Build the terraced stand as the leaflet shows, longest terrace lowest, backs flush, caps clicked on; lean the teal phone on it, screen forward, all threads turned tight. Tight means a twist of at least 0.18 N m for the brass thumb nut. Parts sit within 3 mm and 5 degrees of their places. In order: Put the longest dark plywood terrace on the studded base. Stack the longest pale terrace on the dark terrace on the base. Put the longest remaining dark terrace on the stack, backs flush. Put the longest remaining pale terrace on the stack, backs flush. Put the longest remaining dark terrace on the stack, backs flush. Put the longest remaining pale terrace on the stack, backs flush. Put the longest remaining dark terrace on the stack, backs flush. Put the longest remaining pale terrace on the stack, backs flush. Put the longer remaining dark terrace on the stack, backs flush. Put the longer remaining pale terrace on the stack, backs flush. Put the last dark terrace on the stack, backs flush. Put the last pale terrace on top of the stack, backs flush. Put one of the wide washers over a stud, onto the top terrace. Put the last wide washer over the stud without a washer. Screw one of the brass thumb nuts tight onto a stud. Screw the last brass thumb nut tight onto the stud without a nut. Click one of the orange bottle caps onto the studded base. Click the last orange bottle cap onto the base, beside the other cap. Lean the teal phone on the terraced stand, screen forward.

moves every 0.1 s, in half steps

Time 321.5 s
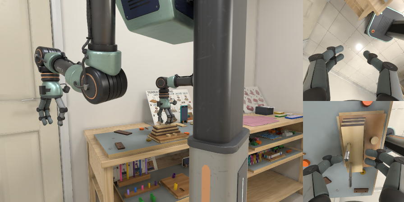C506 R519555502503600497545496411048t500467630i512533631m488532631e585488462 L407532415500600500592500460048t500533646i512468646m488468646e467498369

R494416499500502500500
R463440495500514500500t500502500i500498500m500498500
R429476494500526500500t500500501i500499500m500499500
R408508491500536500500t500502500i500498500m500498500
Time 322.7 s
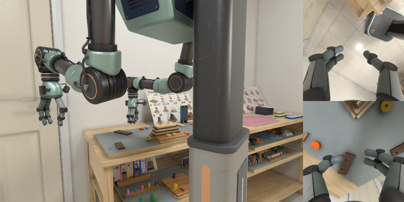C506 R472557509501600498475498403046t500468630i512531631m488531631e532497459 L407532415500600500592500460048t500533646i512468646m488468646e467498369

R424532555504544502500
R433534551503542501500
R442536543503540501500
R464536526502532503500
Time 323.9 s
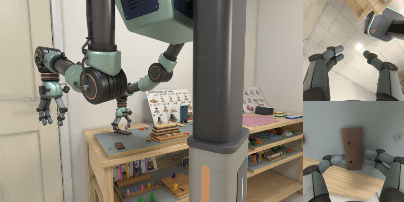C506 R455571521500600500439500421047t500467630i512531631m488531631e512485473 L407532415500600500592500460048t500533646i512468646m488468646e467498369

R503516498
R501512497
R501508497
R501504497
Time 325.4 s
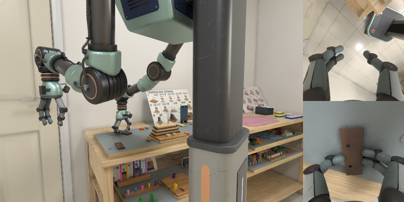C506 R455575521500600500439500421037t500472629i512526630m488526630e510484474 L407532415500600500592500460048t500533646i512468646m488468646e467498369

hold
Rt500516493i500488496
hold
hold
R503482498
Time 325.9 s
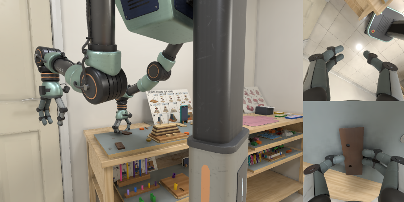C506 R455575521500600500439500421037t500472630i512526630m488526630e510484474 L407532415500600500592500460048t500533646i512468646m488468646e467498369

R509466496500498500500
R526454492501488502500
R547448484500476500500
R568444477500464500500t500517491
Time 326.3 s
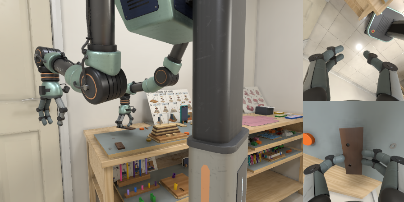C506 R461565519499600500449500414037t500472631i512525630m488525630e519490469 L407532415500600500592500460048t500533646i512468646m488468646e467498369

R583442474502454499500
R590446473500450500500
R590448473500450500500
R590450473499450498500
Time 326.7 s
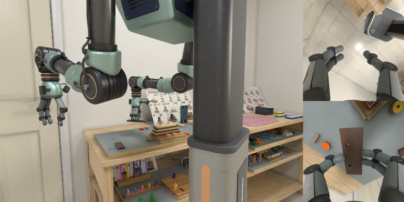C506 R480554514499600501482501402037t500472631i512525630m488525630e539497462 L407532415500600500592500460048t500533646i512468646m488468646e467498369

R591450471499448498500
R591448471500448500500
R590450473500450500500
R592450473499450498500
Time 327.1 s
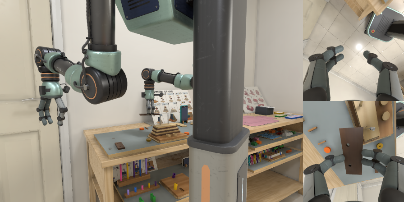C506 R499543508499600501520501402037t500472631i512525630m488525630e562496462 L407532415500600500592500460048t500533646i512468646m488468646e467498369

R592454473499452498500
R587468472500460500500
R579484475500472500500
R558504479499484498500
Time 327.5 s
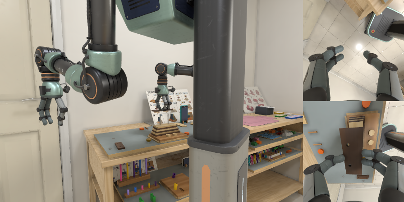C506 R517538503499600501545502411037t500472631i512525630m488525630e589482471 L407532415500600500592500460048t500533646i512468646m488468646e467498369

R528522489
R508520495
hold
hold
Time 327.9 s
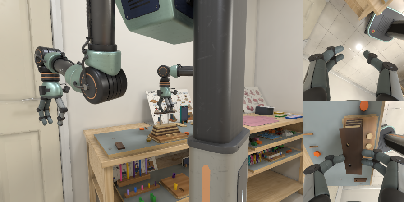C506 R519541502500600501545501411037t500472631i512525630m488525630e592480470 L407532415500600500592500460048t500533646i512468646m488468646e467498369

hold
hold
R502500496508500505500
R502502496517500508500
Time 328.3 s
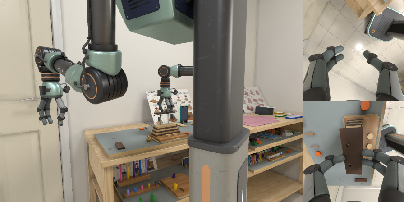C506 R519541502498600504545505411037t500472631i512525630m488525630e593479470 L407532415500600499592500460048t500533646i512468646m488468646e467498369

R502504496514500507500t500517490i500489497m500489497
R501506494507500503500
R501506497
R499508498
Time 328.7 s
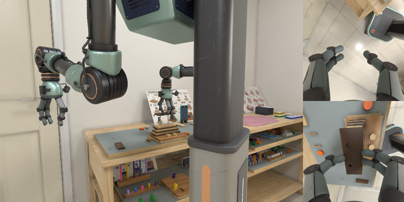C506 R519543502495599509545510411037t500472630i512526630m488526631e595479467 L407532415500600500592500460048t500533646i512468646m488468646e467498369

R502510499
R501508497
R501508497
R501506497
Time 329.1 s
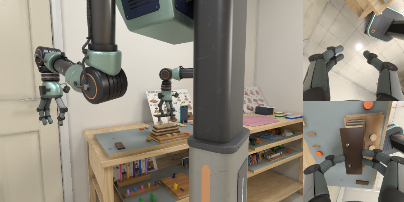C506 R519545502496600509545510411037t500472630i512526630m488526631e594481465 L407532415500600500592500460048t500533646i512468646m488468646e467498369

R501506497
R501508497
R501508497
R502508499
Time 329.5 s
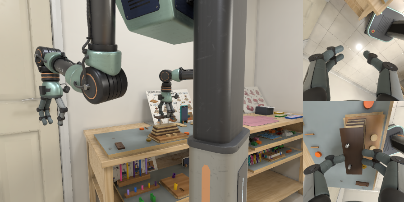C506 R519547502496600509545510411037t500472630i512526630m488526631e593482463 L407532415500600500592500460048t500533646i512468646m488468646e467498369

hold
R501500497
hold
hold
R501522497
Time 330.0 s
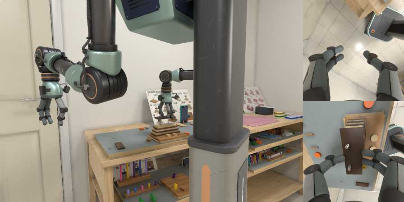C506 R519548502496600509545510411037t500472630i512526631m488526631e593482463 L407532415500600500592500460048t500533646i512468646m488468646e467498369

R501546497
R501548497
R501536497
R501520497
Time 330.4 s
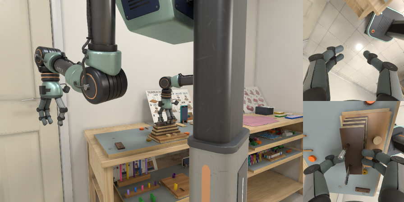C506 R519557502496600509545510411037t500472630i512526631m488526631e589486457 L407532415500600500592500460048t500533646i512468646m488468646e467498369

Rt500513493i500491497m500491497
Rt500505498i500497499m500497499
Rt500499500i500501500m500501500
Rt500498500i500502500m500502500
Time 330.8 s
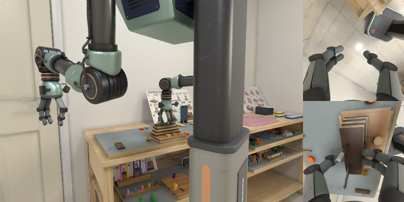C506 R519558502496600509545510411038t500471631i512526630m488526631e589487456 L407532415500600500592500460048t500533646i512468646m488468646e467498369

Rt500497499i500504500m500503500
Rt500495500i500505500m500505500
Rt500497500m500504500
Ri500502500m500502500
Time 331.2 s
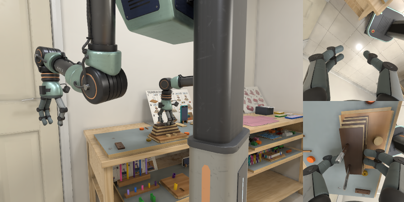C506 R519558502496600509545510411047t500467630i512531631m488531631e589487456 L407532415500600500592500460048t500533646i512468646m488468646e467498369

Rt500500499
hold
hold
R501476497
R502450499
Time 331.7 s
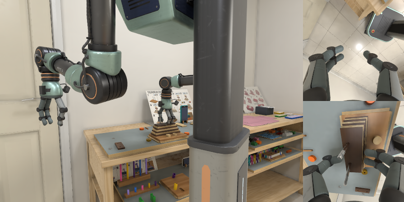C506 R519555502495599509545510411047t500467629i512531631m488531631e590486457 L407532415500600500592500460048t500533646i512468646m488468646e467498369

R503426501500502500500
R509420506498508501500t500499501
R534454530496528501500t500502500i500498499m500497499
R561494556494546502500t500502500i500499500m500499500
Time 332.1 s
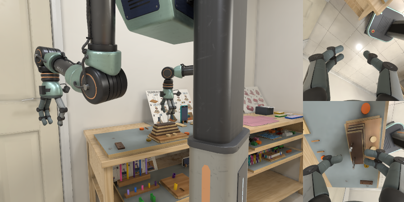C506 R524543506496600508533509406045t500468630i512531630m488530630e598474472 L407532415500600500592500460048t500533646i512468646m488468646e467498369

R573518567494554502500t500503499i500497499m500497499
R575526571495558503500t500501500i500500501m500501500
R568528571495558503500m500501500
R561528575497556502500
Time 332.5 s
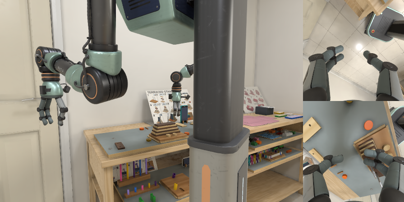C506 R539549522497600505491505400044t500469629i512530631m488530630e603454488 L407532415500600500592500460048t500533646i512468646m488468646e467498369

R553530580497556502500
R547530586496556501500
R537530590496556501500
R527530592497556499500
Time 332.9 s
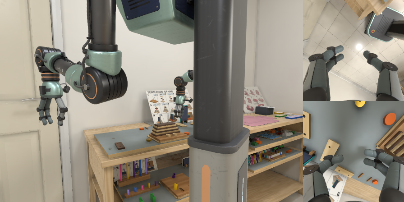C506 R548556541498600502451501413044t500469629i512530631m488530630e599459488 L407532415500600500592500460048t500533646i512468646m488468646e467498369

R520530592499554498500
R515530593499556498500
R511532583499554498500
R509534568499550498500
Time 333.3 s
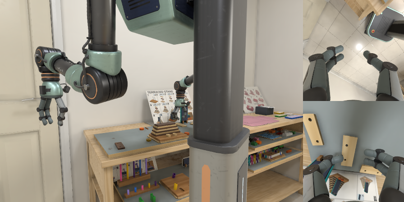C506 R551563560499600500421499439044t500469629i512530631m488530630e582472491 L407532415500600500592500460048t500533646i512468646m488468646e467498369

R505534544499540498500
R501530521501528497500
R501520504501514497500
hold
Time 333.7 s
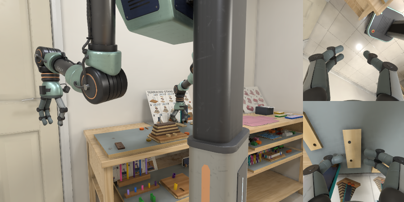C506 R551569565499600499411499454044t500469629i512530631m488530630e569475496 L407532415500600500592500460048t500533646i512468646m488468646e467498369

R501498497502500499500
hold
hold
R501504497
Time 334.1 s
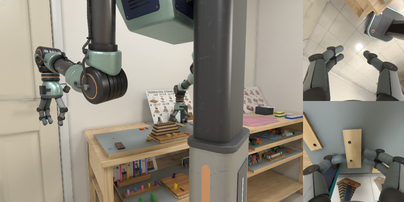C506 R551569565500600500411500454044t500469629i512530631m488530630e569475495 L407532415500600500592500460048t500533646i512468646m488468646e467498369

R502514496502500499500
R502518496
R501516497
R501512497
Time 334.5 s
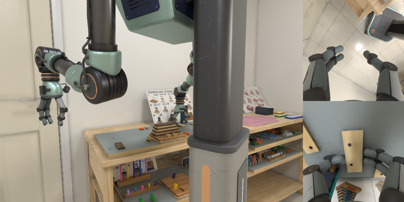C506 R551573565500600500411500454044t500469629i512530631m488530630e565476496 L407532415500600500592500460048t500533646i512468646m488468646e467498369

R501508497
hold
hold
Rt500503500i500497500m500498500
Rt500506500i500495500m500495500
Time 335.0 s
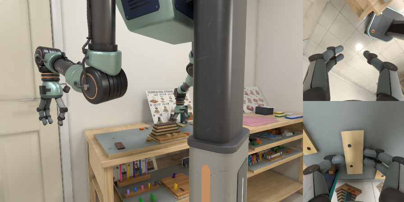C506 R552575565500600500411500454041t500471630i512529631m488529630e564476496 L407532415500600500592500460048t500533646i512468646m488468646e467498369

Ri500495500
Ri500495500m500495500
Rt500500499i500498499m500499500
Rt500501498i500497498m500498499
Rt500503498i500497498m500497499
Rt500503499i500497499
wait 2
Rt500502500i500499500m500499500
Rt500501500i500499500m500499500
Rt500499500i500501500m500501500
Rt500497500i500503500m500503500
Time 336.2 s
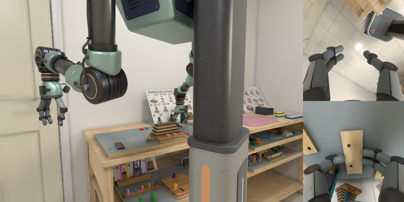C506 R552574565500600500411500454036t500473629i512526630m488526631e564476496 L407532415500600500592500460048t500533646i512468646m488468646e467498369

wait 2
Ri500501500
Ri500501500
hold
R499498498
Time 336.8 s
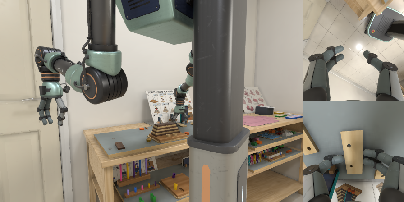C506 R552574565500600500411500454042t500470629i512529630m488529631e564476496 L407532415500600500592500460048t500533646i512468646m488468646e467498369

R499500498t500506500i500495500m500495500
hold
Ri500495500m500495500
Rt500503499i500497499m500497499
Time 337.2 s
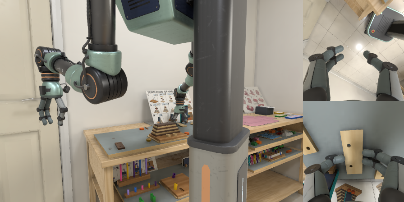C506 R551575565500600500411500454037t500473630i512526631m488527631e563476497 L407532415500600500592500460048t500533646i512468646m488468646e467498369

Rt500509496i500493497m500492497
Rt500514493i500488494m500488494
Rt500514493i500488495
Rt500515493i500488495m500487495
Ri500488496
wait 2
R499482496
R498466489500498500500
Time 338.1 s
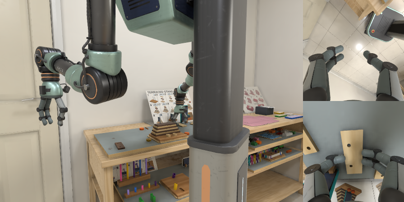C506 R551574565500600500411500454035t500474630i512525630m488525630e565476496 L407532415500600499592500460048t500533646i512468646m488468646e467498369

R491454475502486499500
R482450457501472502500
R471446440501458502500
R462446427500444500500
